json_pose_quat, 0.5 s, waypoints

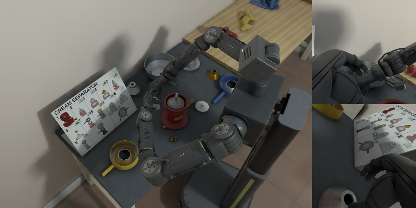R 574 -85 845, 11 17 -98, 54 81 20, 50, tips 13 8 104, 20 71 105, 5 71 105, -9 34 56, -18 33 50. L 487 4 996, -28 -85 -45, -88 41 -24, 56, tips 12 -5 105, 20 -74 105, 6 -74 106, -9 -34 55, -18 -33 50. Base. Camera 44 787 2117, 30 -52 -80, -86 -50 0
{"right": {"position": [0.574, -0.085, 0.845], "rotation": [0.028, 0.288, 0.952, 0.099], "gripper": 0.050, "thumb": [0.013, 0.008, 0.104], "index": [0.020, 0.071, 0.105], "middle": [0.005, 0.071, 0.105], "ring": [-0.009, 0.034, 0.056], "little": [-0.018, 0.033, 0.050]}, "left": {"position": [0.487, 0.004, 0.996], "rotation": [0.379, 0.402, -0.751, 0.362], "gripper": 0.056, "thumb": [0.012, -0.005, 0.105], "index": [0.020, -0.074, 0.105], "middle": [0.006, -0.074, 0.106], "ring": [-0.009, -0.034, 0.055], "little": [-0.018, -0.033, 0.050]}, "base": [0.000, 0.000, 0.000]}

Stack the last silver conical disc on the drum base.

{"right": {"position": [0.582, -0.074, 0.810], "rotation": [0.031, 0.288, 0.952, 0.102], "gripper": 0.024, "thumb": [0.013, 0.022, 0.104], "index": [0.020, 0.057, 0.105], "middle": [0.005, 0.057, 0.105], "ring": [-0.009, 0.034, 0.055]}, "left": {"position": [0.487, 0.005, 0.996], "gripper": 0.055, "thumb": [0.012, -0.006, 0.105], "middle": [0.006, -0.073, 0.106], "little": [-0.017, -0.033, 0.050]}}
